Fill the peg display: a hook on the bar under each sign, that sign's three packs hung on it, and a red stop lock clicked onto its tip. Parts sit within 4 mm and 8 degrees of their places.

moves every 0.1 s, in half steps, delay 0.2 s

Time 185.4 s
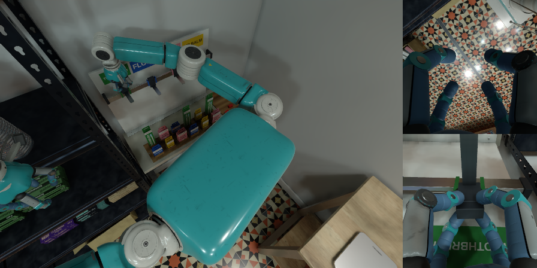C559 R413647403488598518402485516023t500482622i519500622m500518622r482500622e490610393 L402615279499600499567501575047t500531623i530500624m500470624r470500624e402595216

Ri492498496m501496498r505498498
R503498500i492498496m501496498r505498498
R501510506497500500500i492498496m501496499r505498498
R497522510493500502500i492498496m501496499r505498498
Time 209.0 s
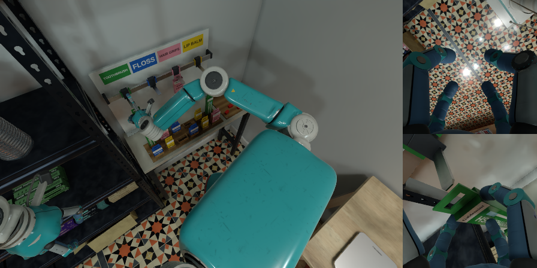C559 R426673384449549571527587460124t500402605i525500624m500539623r476500623e511613372 L425615258499600499567501575047t500531623i530500624m500470624r470500624e425595194

R495496509
R488494518502498501500
R484494523
R481496526500500500500
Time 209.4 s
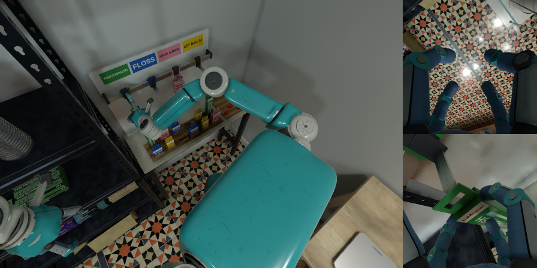C559 R424673387449548571527588460124t500402605i525500624m500539623r476500623e511614372 L425615257499600499567501575047t500531623i530500624m500470624r470500624e425595194

R479496532
R477496535
R475496537
R477496535
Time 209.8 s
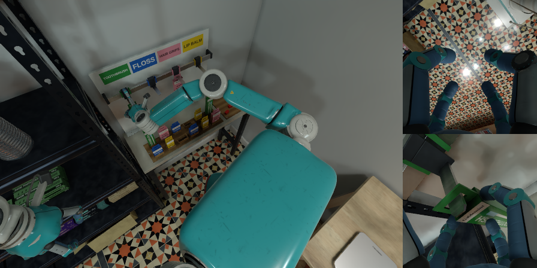C559 R420673393449548571527588460124t500402605i525500624m500539623r476500623e511616372 L425615257499600499567501575047t500531623i530500624m500470624r470500624e425595194

R480498528
R485498521
R494498511
R500498503
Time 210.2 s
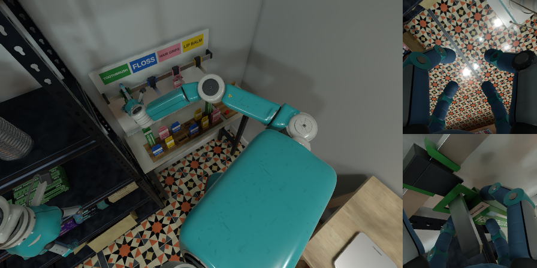C559 R415673400449548571527588460124t500402605i525500624m500539623r476500623e510621371 L425615258499600499567501575047t500531623i530500624m500470624r470500624e425595194

hold
hold
hold
hold
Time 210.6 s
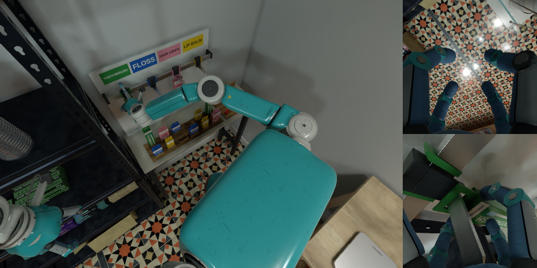C559 R415673401449548571527588460124t500402605i525500624m500539623r476500623e509622371 L425615257499600499567501575047t500531623i530500624m500470624r470500624e425595194

hold
Ri509500500r491500500
Ri508500499r492500499
hold
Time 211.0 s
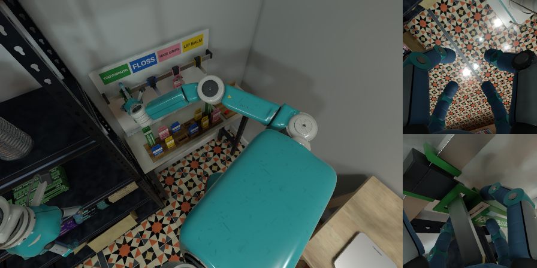C559 R415673401449548571527588460124t500402605i525500624m500539623r476500623e509622371 L425615258499600499567501575047t500531623i530500624m500470624r470500624e425595194

Ri509500500r491500500
Ri505500500r495500500
Ri502500500r497500501
hold
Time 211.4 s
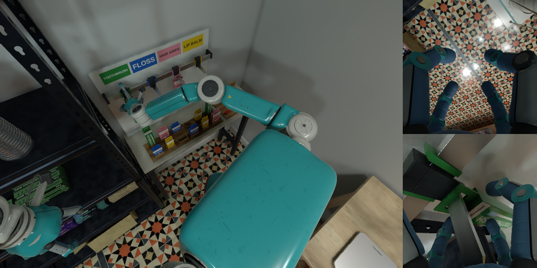C559 R415673401449548571527588460124t500402605i534500623m500539623r467500623e509622371 L425615258499600499567501575047t500531623i530500624m500470624r470500624e425595194

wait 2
R515496481
R530498463e507472508
R550508451e514466514
R567520443e515472517
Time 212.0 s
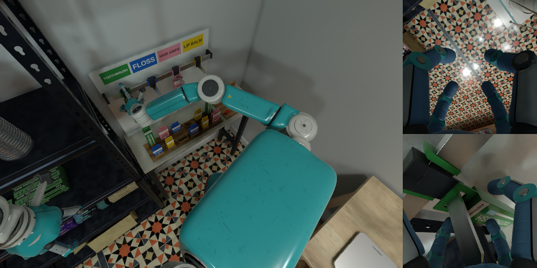C559 R416673398449548571527588460124t500402605i535500623m500539623r465500623e510619372 L425615258499600499567501575047t500531623i530500624m500470624r470500624e425595194

R578534439e516480518
R581542442e510492513
R581552445500500500500e504506508
R577556446
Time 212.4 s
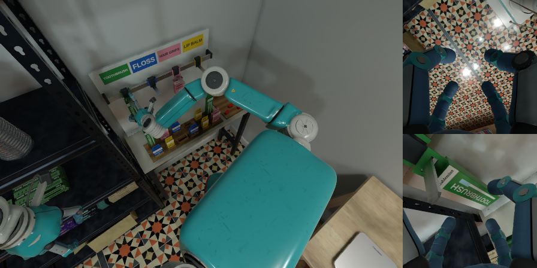C559 R431679386449548571527588460124t500402605i535500623m500539623r465500623e513614375 L425615258499600499567501575047t500531623i530500624m500470624r470500624e425595194

R572564453
R567574456
R563580461
R562582465498500499500
